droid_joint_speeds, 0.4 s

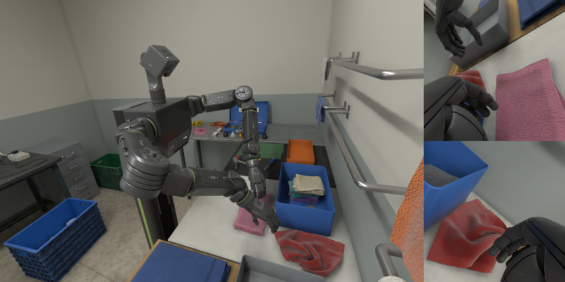R joints 94 46 -124 110 29 -49 98, 545 -177 903, 9 7 -99, 100 0 9, 45, tips 12 11 105, 18 68 105, 3 68 106, -10 68 102, -23 70 91. L joints 102 22 -138 105 35 -11 65, 470 14 881, 2 -4 -100, -44 90 -5, 60, tips 12 -3 104, 18 -76 106, 3 -76 105, -11 -76 102, -24 -77 91. Torso joints 763. Base. Camera 618 -715 1447, -38 84 -38, 92 38 -9

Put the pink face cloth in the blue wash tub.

[0.01, -0.03, 0.04, -0.17, 0.17, 0.07, -0.21, 0.44, 0.000, 0.000, 0.000, 0.000, 0.000, 0.000, 0.000, 0.000, 0.000, 0.000, 0.000, 0.000, 0.000, 0.000, 0.000, 0.06, -0.32, -0.23, -0.26, -0.18, 0.52, 0.04, 0.26, 0.000, 0.000, 0.000, 0.000, 0.000, 0.000, 0.000, 0.000, 0.000, 0.000, 0.000, 0.000, 0.000, 0.000, 0.000, -0.006, 0.000, 0.000, 0.000]
